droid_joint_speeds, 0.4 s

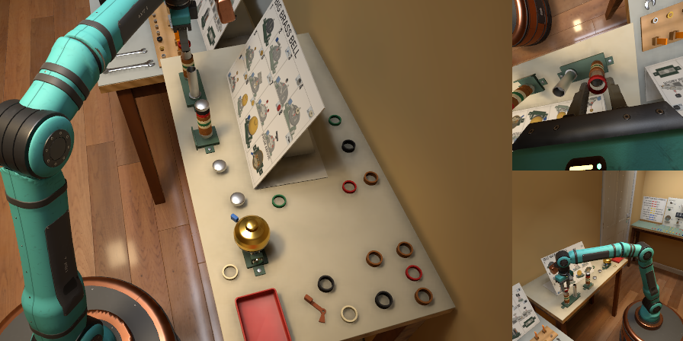R joints -34 15 77 0 88 58, 686 421 142, 0 0 -100, 40 91 0, 34. Camera 266 -535 959, 33 48 -81, 82 -57 0

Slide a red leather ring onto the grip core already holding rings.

[0.01, 0.00, 0.00, 0.00, 0.00, -0.01, 0.78]
